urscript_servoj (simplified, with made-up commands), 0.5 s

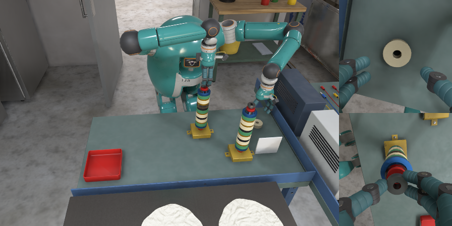R joints 128 56 -74 105 -63 97 -83, 411 -71 302, 0 -1 -100, 96 -29 0, 19, tips 0 -18 145, 12 18 147, -12 19 147. L joints 105 74 -90 112 -85 73 -29, 461 228 83, 0 0 -100, 2 -100 0, 68, tips 0 43 145, 12 -42 147, -12 -42 147. Torso joints 436. Base. Camera 1254 -534 913, -73 26 -64, 34 94 -1
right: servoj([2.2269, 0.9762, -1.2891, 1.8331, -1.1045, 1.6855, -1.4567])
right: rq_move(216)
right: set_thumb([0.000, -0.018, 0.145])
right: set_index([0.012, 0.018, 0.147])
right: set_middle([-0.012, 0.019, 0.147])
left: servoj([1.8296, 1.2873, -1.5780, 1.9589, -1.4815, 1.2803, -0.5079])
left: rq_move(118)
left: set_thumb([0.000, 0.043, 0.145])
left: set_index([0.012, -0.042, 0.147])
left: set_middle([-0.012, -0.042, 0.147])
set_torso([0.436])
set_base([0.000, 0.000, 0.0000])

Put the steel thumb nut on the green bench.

right: servoj([2.1195, 0.9440, -1.1367, 1.8234, -1.1590, 1.7916, -2.3942])
right: rq_move(245)
right: set_thumb([0.000, 0.001, 0.136])
right: set_index([0.012, 0.000, 0.140])
right: set_middle([-0.012, 0.002, 0.141])
left: servoj([1.8279, 1.2860, -1.5788, 1.9569, -1.4815, 1.2794, -0.5088])
